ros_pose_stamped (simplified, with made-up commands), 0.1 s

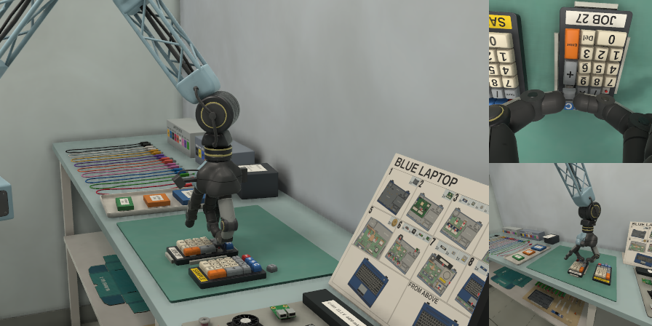R 539 -372 50, -1 1 -100, 21 98 0, 8, tips 0 -18 158, 30 113 166, 0 13 161, -30 111 167. Camera -206 -1581 561, 54 81 -24, 83 -56 -1
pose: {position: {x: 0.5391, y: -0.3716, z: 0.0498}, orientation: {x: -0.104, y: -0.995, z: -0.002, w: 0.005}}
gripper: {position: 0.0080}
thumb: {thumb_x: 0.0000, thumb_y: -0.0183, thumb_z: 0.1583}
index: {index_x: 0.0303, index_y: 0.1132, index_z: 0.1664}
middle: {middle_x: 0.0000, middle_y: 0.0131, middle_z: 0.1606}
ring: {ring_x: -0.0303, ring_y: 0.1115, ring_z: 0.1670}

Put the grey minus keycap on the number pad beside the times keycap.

pose: {position: {x: 0.5390, y: -0.3716, z: 0.0477}, orientation: {x: -0.106, y: -0.994, z: -0.002, w: 0.004}}
gripper: {position: 0.0000}
thumb: {thumb_x: 0.0000, thumb_y: -0.0163, thumb_z: 0.1570}
index: {index_x: 0.0303, index_y: 0.1132, index_z: 0.1665}
middle: {middle_x: 0.0000, middle_y: 0.0096, middle_z: 0.1590}
ring: {ring_x: -0.0303, ring_y: 0.1119, ring_z: 0.1668}
